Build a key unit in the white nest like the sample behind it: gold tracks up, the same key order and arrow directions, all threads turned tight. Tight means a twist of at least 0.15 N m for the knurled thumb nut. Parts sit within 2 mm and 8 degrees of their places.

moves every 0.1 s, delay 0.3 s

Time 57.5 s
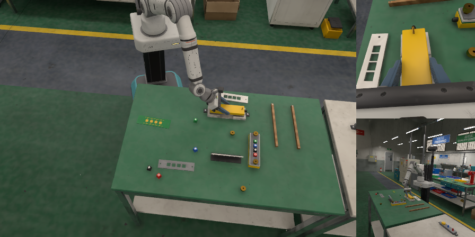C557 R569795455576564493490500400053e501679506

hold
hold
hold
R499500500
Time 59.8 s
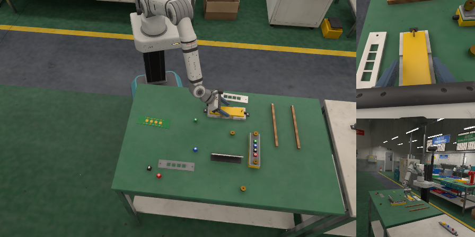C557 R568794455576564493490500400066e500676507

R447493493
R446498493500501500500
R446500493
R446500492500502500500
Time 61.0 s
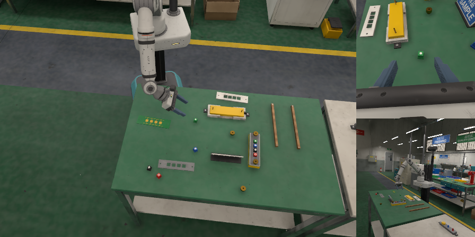C557 R505783445576564489486500401072e459668504

R447503492500501500500
R449508492
R461519495500501500500
R476528497
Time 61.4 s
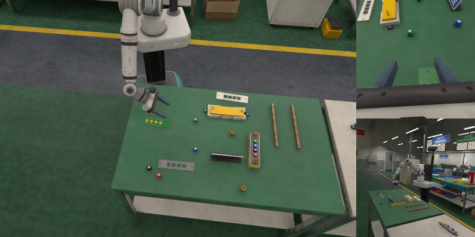C557 R481783442576564487484500401072e445671504

R490528498
R497521499500501501500
R500510500
hold
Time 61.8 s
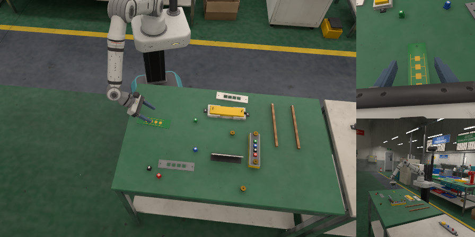C557 R466792440576563487483500401072e437680500

hold
R500500500
R501501500
R505506499
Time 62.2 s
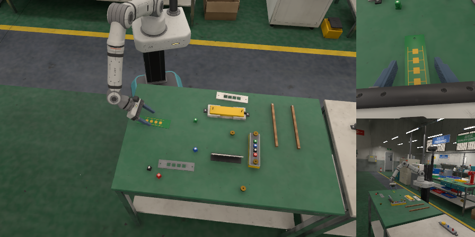C557 R466796440576564486482500402072e437682499

R508511498
R507513498
R504512499
R502507500
hold
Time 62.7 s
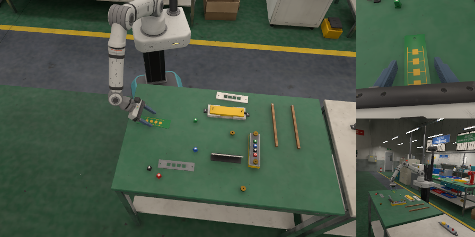C557 R468800439576564486482500402072e438685497

hold
R501501500500500500460
R501501500500500500460
R501501500500500500460
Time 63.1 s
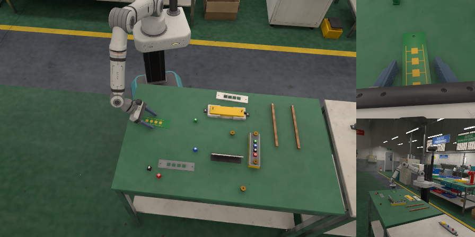C557 R469802439576564486482500402072e438686497

R501501500500500500460
R501501500500500500460
R501501500500500500490
R500501500500500500490
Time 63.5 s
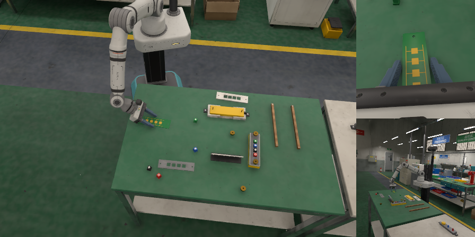C557 R469802439576564486482500402054e438686497

R500501500500500500490
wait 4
R500492500
R501481500
R504467501
R509459503500499500500
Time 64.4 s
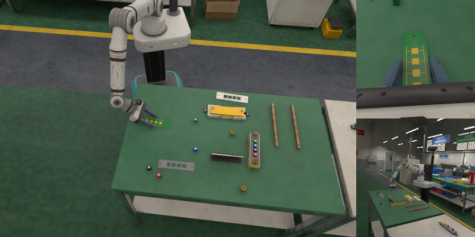C557 R469801439576564486482500402053e438685497

R524463504
R539473506500499500500
R548485507500498500500
R551494508
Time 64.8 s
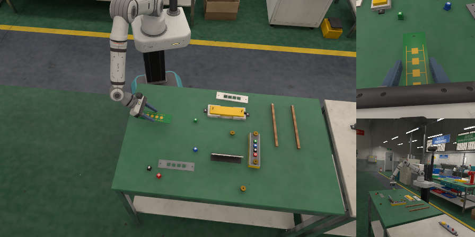C557 R474786440576564487483500402053e443673502

R552499508500499499500
R553499508500499499500
R552499509500499500500
R552499509500498500500
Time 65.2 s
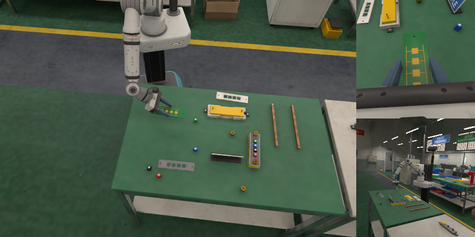C557 R496782443576564488485500401053e456668504

R552500508
R552500507
R552499508500499499500
R552499508500498499500
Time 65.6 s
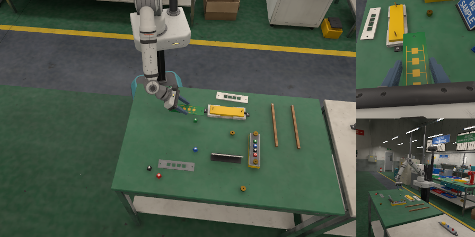C557 R519782447576564490487500401053e469667505

R552499508
R552500508500499500500
R552500509500499500500
R550501508500499500500
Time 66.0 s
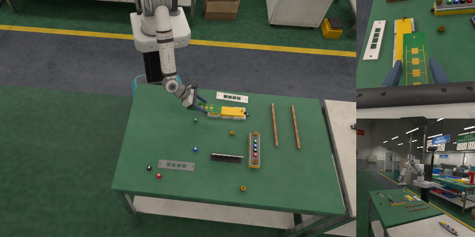C557 R542782450577563491489500401053e483667507

R544506507
R535512505
R520516503
R507516501
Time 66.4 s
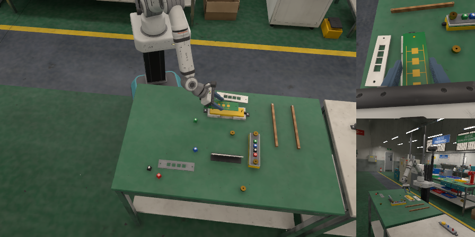C557 R563783454577564493490500400053e496670509

R501509500
R500502500
hold
hold
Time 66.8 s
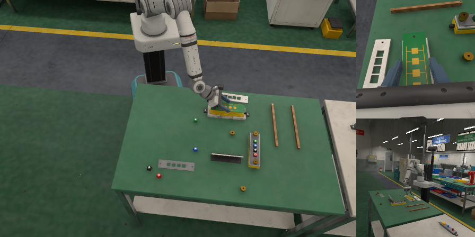C557 R569789455577563492490500401053e500675508

R500501500
R500503500501499499500
R500504500
R500505499
R500505500
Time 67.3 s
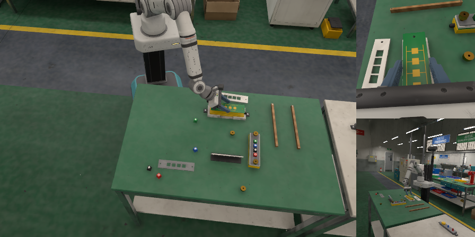C557 R569790455577563493490500400053e500676507

R500506500
R500507500
R500508500
R500508500
